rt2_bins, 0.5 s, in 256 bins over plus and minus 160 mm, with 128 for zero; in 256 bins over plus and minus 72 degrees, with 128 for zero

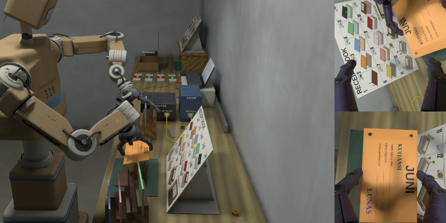R 416 10 122, 20 50 -85, 97 0 23, 99, tips 0 -59 146, 0 57 147. L 453 84 234, 56 -42 -71, -62 34 -70, 126, tips 0 75 146, 0 -74 146. Base. Camera 510 -1379 859, 2 93 -37, 100 -1 2

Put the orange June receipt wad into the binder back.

0 134 124 101 125 148 115 84 128 128 128 128 128 128 120 122 128 138 97 115 0 128 128 128 128 128 128 128 128 128
